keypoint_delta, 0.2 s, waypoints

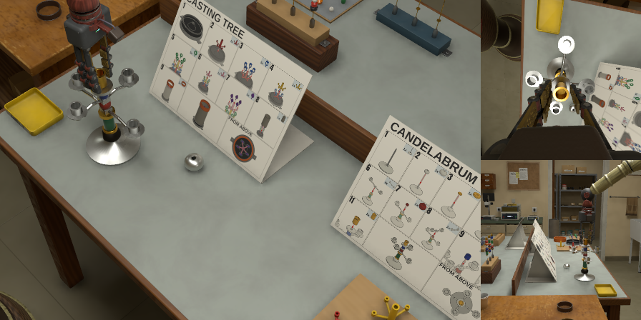R -305 1137 1139, 0 100 1, 55 -1 83, 40. Camera 1382, 1 78 62, 100 -1 0

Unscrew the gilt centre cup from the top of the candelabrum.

R500501501473499546526500454
